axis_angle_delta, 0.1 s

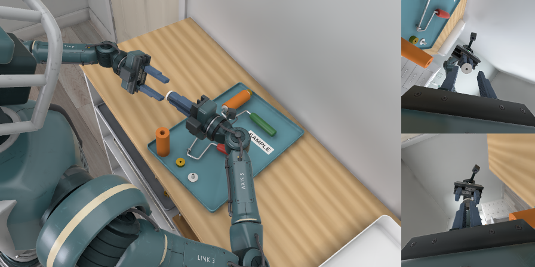R 441 -21 189, 0 100 0, -5 0 -100, 10. L 444 31 190, 3 -100 2, 41 3 91, 44. Base. Camera -28 -450 908, 48 34 -81, 64 -76 6

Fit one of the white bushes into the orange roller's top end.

right position: 0.0 0.0 0.0; rotation: -0.92 -0.09 0.39 0.1; gripper: 0.7
left position: 0.0 -0.2 -0.1; rotation: 0.31 -0.78 -0.54 2.7
base: 0.0 0.0 0.0
